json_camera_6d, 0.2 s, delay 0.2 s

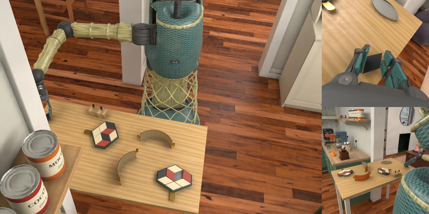R -673 47 1948, 19 98 10, -94 22 -27, 41. Camera 2456, 5 -66 -75
{"arm": {"position": [-0.673, 0.047, 1.948], "rotation": [0.282, 0.046, -0.958, -0.940, 0.215, -0.266], "gripper": 0.041}}

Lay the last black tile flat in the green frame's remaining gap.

{"arm": {"position": [-0.617, 0.036, 1.898], "rotation": [0.263, 0.048, -0.964, -0.948, 0.197, -0.249], "gripper": 0.001}}
